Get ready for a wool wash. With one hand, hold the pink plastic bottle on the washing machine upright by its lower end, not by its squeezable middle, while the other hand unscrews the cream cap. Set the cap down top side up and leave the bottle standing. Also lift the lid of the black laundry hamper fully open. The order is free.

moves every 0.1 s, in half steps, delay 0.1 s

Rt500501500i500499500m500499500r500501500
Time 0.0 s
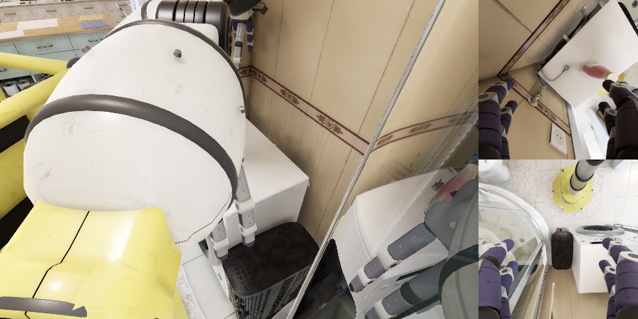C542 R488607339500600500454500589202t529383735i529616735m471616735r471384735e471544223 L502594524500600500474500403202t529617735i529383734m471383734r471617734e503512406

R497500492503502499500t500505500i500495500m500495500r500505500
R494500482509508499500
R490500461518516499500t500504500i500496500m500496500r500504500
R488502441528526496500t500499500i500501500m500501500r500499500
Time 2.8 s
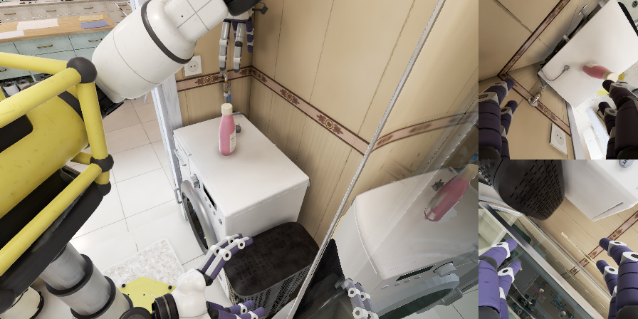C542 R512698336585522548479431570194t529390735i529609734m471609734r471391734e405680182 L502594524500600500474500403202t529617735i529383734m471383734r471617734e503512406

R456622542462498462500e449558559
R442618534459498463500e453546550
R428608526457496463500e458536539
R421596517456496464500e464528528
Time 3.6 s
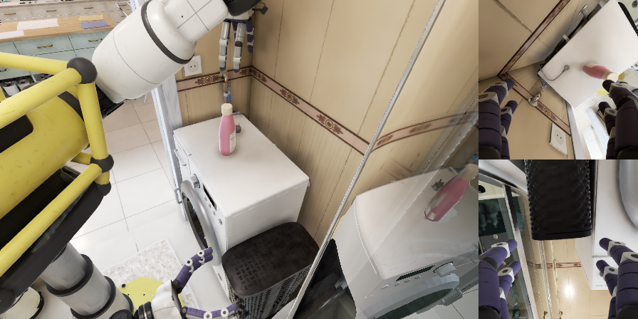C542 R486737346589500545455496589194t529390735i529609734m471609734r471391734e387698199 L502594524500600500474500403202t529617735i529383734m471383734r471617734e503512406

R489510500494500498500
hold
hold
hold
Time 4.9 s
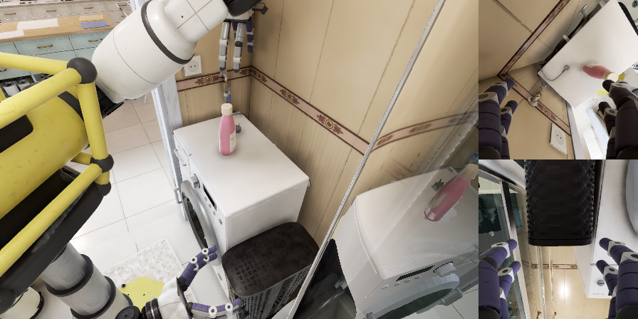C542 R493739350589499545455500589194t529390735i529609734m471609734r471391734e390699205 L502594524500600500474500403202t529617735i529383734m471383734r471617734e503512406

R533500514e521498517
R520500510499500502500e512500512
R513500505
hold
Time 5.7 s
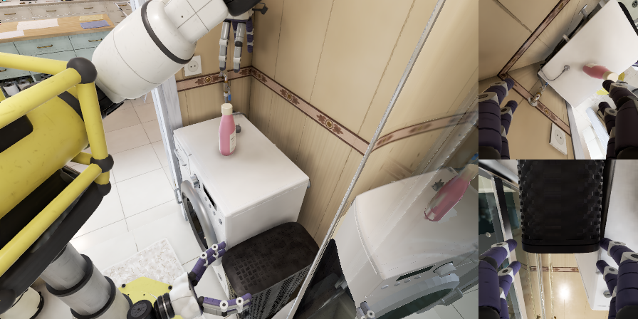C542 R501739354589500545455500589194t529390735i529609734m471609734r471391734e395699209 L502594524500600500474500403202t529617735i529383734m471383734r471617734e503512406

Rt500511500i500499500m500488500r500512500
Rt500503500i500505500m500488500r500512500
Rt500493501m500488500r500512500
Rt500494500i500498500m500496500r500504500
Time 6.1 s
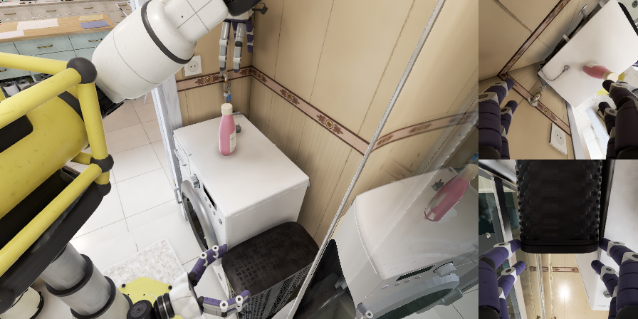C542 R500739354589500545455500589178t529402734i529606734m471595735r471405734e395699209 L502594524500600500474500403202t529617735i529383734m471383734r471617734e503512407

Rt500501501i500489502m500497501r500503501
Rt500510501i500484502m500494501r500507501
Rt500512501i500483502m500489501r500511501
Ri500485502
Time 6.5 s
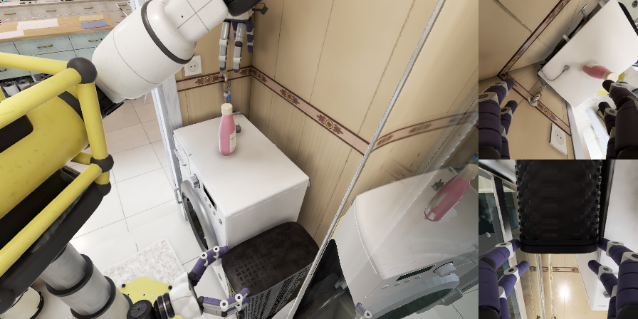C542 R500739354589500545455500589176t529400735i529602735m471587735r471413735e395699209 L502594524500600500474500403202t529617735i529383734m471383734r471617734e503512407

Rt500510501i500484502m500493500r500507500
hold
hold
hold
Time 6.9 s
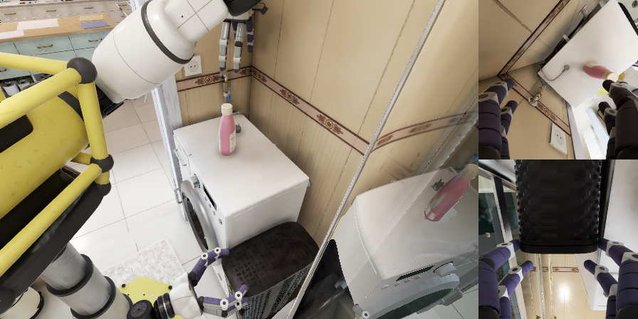C542 R500739354589500545455500589174t529401735i529601734m471577735r471424735e396699209 L502594524500600500474500403202t529617735i529383734m471383734r471617734e503512407

hold
R500492500
R503482499
R504464495501500498500
R508448490
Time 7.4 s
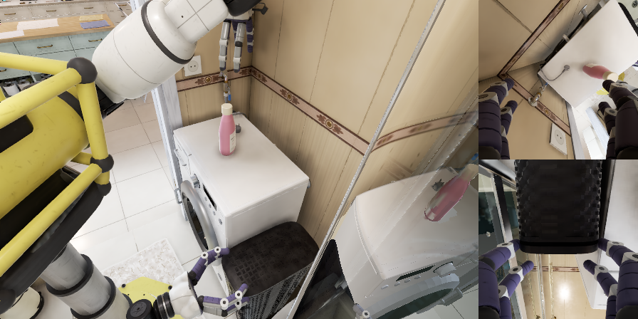C542 R501737354589500545455500589174t530401735i529601734m471577735r471424735e395699209 L502594524500600500474500403202t529617735i529383734m471383734r471617734e503512406

R518430484502500496500e513484473
R527416481e519480469
R533402488502502494500e524482478
R532392500e528484490
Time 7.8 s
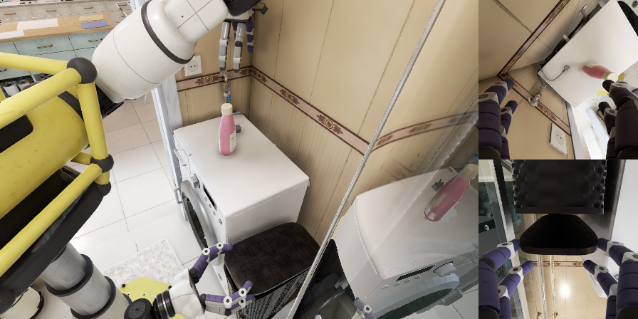C542 R505721351589499545455500589172t530402735i529600734m471577735r471424735e398696203 L502594524500600500474500403202t529617735i529383734m471383734r471617734e503512407

R532392516502500494500t500515501i500482502m500493500r500507500e533486503
R539390521503500493500t500513500i500485501e540486512
R544396525505502493500t500512500i500486501m500492500r500507500e545488521
R551396528505502493500t500511500i500485500m500495499r500505499e551486528
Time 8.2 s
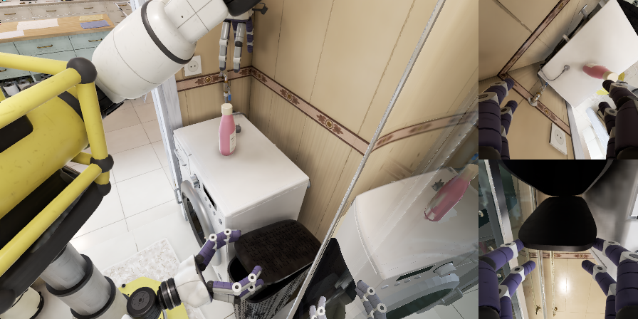C542 R512698353589496545455501589156t529409735i529591735m471571735r471430735e405692201 L502594524500600500474500403202t529617735i529383734m471383734r471617734e503512406

R556404532505500493500t500508500i500488500m500500499r500500499e554482531
R560408534505500493500t500506500i500491500m500504499r500496499e557480535
R565414536505500493500t500505500i500493500m500507500r500493500e559480540
R568422539504500495500t500504500i500495500m500506500r500494500e560478543
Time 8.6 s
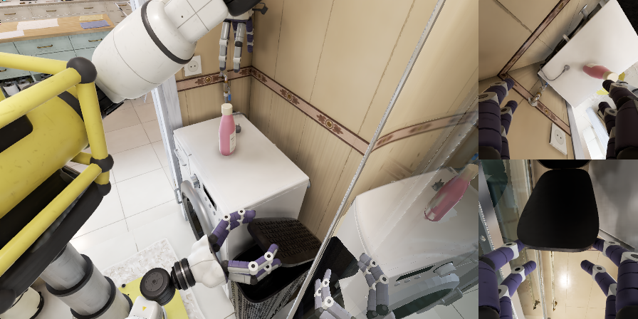C542 R524677360589491544455501590154t529410734i529590734m471570734r471430734e417688208 L502594524500600500474500403202t529617735i529383734m471383734r471617734e503512406

R574426542504500495500t500503501i500496501m500505501r500495501e561474547
R577430543505500493500t500501501i500498501m500503500e559472551
R581438545503500493500t500503500i500497500m500509500r500491500
R584446548502500494500
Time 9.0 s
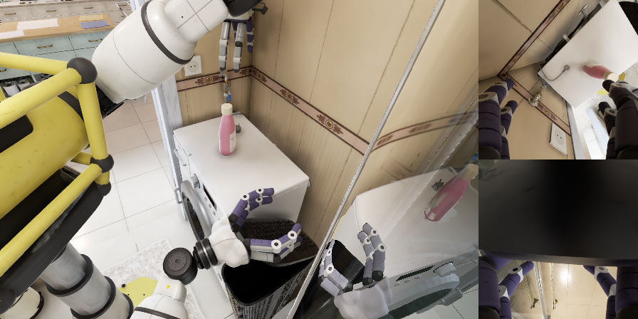C542 R540661370589486544456500590148t529413735i529586735m471576735r471424735e430682218 L502594524500600500474500403202t529617735i529383734m471383734r471617734e503512406

R573460539502500496500
R535484521
hold
hold
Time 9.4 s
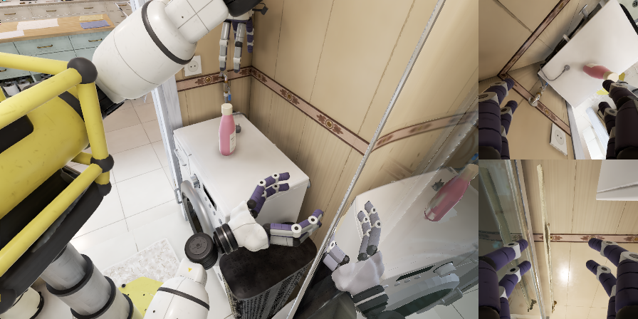C542 R552654376588483544456500590141t529416735i529584734m471583735r471417735e439678228 L502594524500600500474500403202t529617735i529383734m471383734r471617734e503512406

hold
R500502500
hold
R500500500
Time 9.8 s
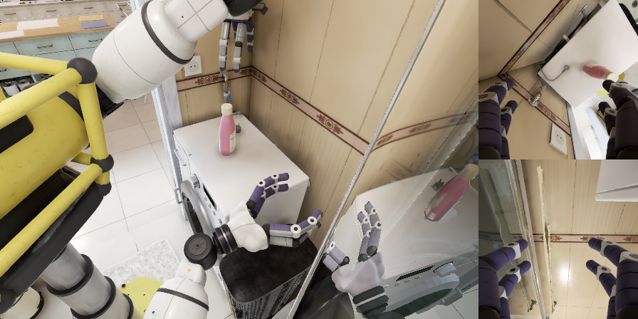C542 R552654376588484544456500590141t529416735i529584734m471583735r471417735e439678228 L502594524500600500474500403202t529617735i529383734m471383734r471617734e503512406

hold
hold
hold
hold
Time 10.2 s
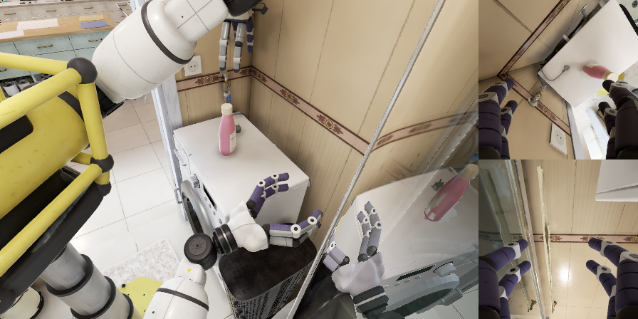C542 R552654376588484544456500590141t529416735i529584734m471583735r471417735e439678228 L502594524500600500474500403202t529617735i529383734m471383734r471617734e503512406

hold
hold
R493506495494500498500t500495500i500505500m500505500r500495500
R484514487487500495500t500483500i500517500m500517500r500483500
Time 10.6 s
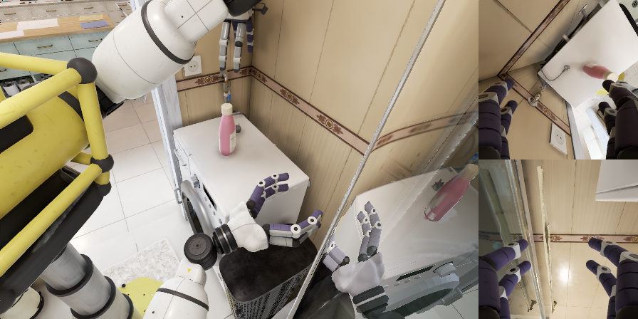C542 R552654376588484544456501590142t529416735i529584734m471583735r471417735e439678228 L502594524500600500474500403202t529617735i529383734m471383734r471617734e503512406

R470530472474500489500t500475500i500528500m500528500r500472500
R456544460463498485500t500478500i500524500r500476500
R441556449458498482500t500487500m500514499r500486499e490480416
R433562444456498482500t500495500e485478411
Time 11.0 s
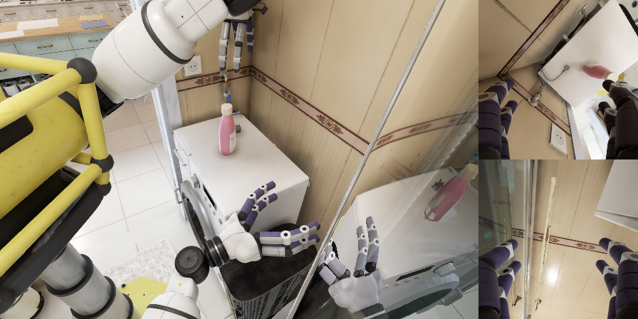C542 R544662370587486547457524587196t529390735i529611734m471611735r471389735e438676219 L502594524500600500474500403202t529617735i529383734m471383734r471617734e503512407

R425570441459498483500m500501500e475484414
R425570441466498488500e467490423
R424570442472498490500e459496431
R425570447477498493500e456502440
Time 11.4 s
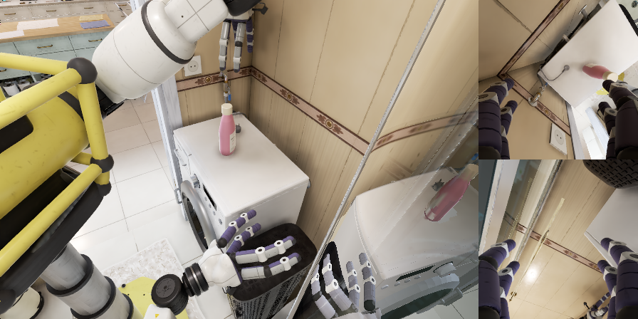C542 R528676357585491551460552575200t529387735i529613735m471613735r471387734e433672201 L502594524500600500474500403202t529617735i529383734m471383734r471617734e503512407

R424576449484500498500e449510446
R425578451488500502500e444516453
R425578456496500505500e440522462
R426582458501502507500e437524469
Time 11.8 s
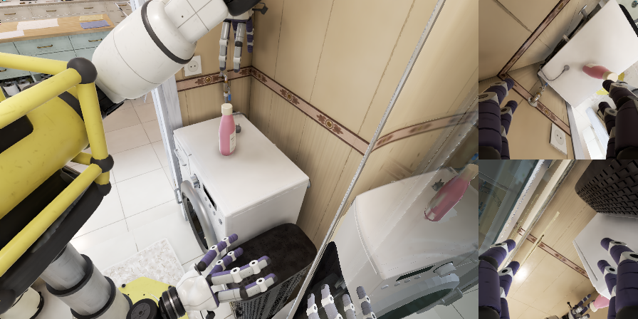C542 R512693346585496553461562568200t529387735i529613735m471613735r471387734e422674189 L502594524500600500474500403202t529617735i529383734m471383734r471617734e503512407

R428588465510502513500e430530480
R433590474517502516500e433534489
R436600482526504522500e432540502
R441602491532506526500e436544512
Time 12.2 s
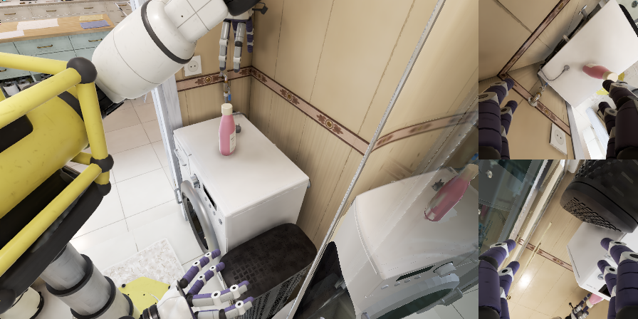C542 R497712339586500551456551574200t529387735i529613735m471613735r471387734e409680183 L502594524500600500474500403202t529617735i529383734m471383734r471617734e503512407

R453596504540506530500e446544525
R464592513541504532500e456540532
R480574518536504528500e469532533
R489556517527504524500e480524528
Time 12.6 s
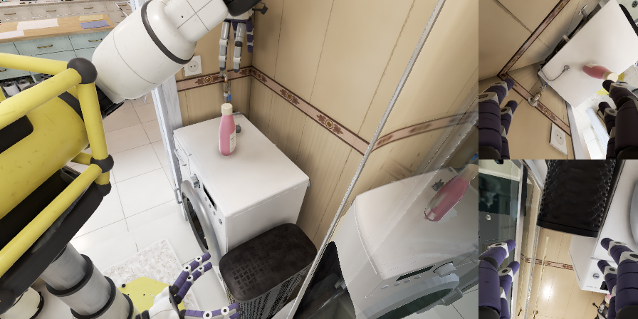C542 R488732340587504549451516586200t529387735i529613735m471613735r471387734e397689188 L502594524500600500474500403202t529617735i529383734m471383734r471617734e503512407

R495534513517502516500e490514520
R499520508511502511500e496506509
hold
R500504500
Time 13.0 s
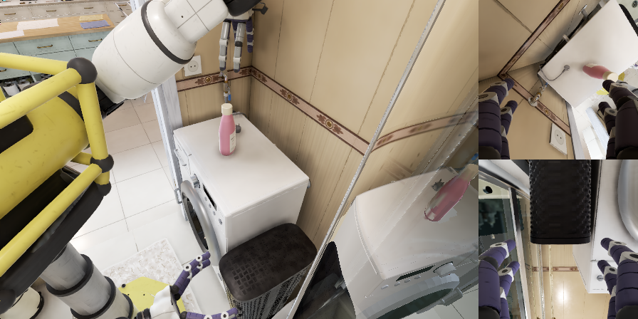C542 R487739343588506548452499588200t529387735i529613735m471613735r471387734e393693193 L502594524500600500474500403202t529617735i529383734m471383734r471617734e503512406

hold
hold
R507500505
R515500511
R529498519
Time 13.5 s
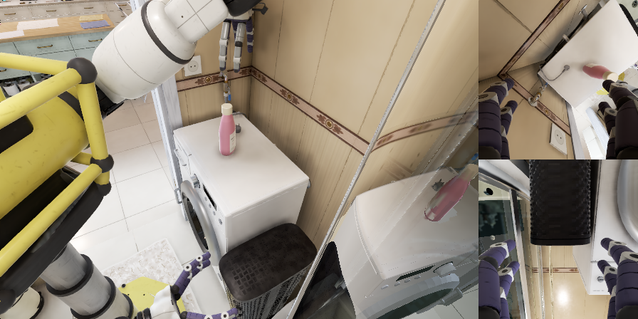C542 R487739343588507548452500588200t529387735i529613735m471613735r471387734e394693194 L502594524500600500474500403202t529617735i529383734m471383734r471617734e503512406

R541498526
R546498530499498502500
R545502527
R539500521
